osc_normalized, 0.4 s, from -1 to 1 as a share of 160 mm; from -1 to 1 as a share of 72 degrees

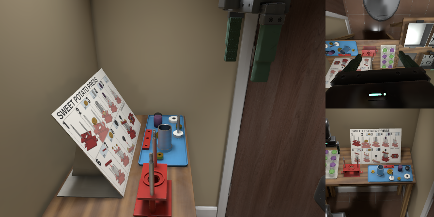R 431 -60 416, 0 0 -100, 0 100 0, 110. Base. Camera 575 281 498, -4 -90 -43, -100 5 0

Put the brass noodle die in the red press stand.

[0.019, -0.027, -0.007, 0.002, 0.002, 0.000, -1.00, 0.324, -0.391, 0.000]
